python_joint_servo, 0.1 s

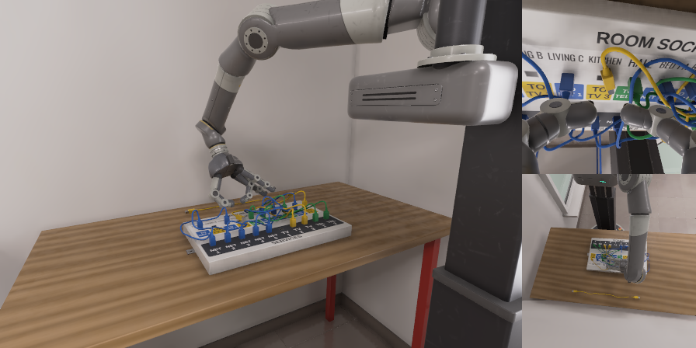R joints -46 83 -32 60 12 93 63, 515 290 90, -48 -17 -86, 20 -98 8, 22, tips 0 -24 158, 30 125 157, 0 21 160, -30 124 157. Torso joints 973. Base. Camera -348 561 404, 90 -37 -23, -38 -92 -1
arm.servo_j([-0.808, 1.453, -0.562, 1.049, 0.203, 1.623, 1.096])
arm.gripper.move(0.022)
arm.move_thumb(0.000, -0.024, 0.158)
arm.move_index(0.030, 0.125, 0.157)
arm.move_middle(0.000, 0.021, 0.160)
arm.move_ring(-0.030, 0.124, 0.157)
torso.move(0.973)
base.move(0.000, 0.000, 0.000)

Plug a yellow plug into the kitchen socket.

arm.servo_j([-0.764, 1.546, -0.554, 0.913, 0.158, 1.739, 1.124])
arm.move_thumb(0.000, -0.023, 0.158)
arm.move_index(0.030, 0.126, 0.156)
arm.move_middle(0.000, 0.022, 0.160)
